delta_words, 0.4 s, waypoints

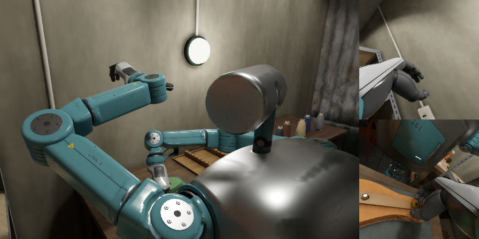R -55 540 735, 0 100 -1, 22 -1 -97, 28, tips 15 25 125, 24 69 126, 6 69 125. L -203 144 845, -48 55 69, 50 81 -30, 31, tips 15 -24 125, 24 -70 125, 6 -70 125. Base. Camera 614, 0 30 95, 100 0 0

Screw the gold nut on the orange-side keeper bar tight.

R left 1 near 1 ccw 1 close 12t500506500i500493500m500495500 L right 0 open 1t500500500i500500500m500500500 B500500500
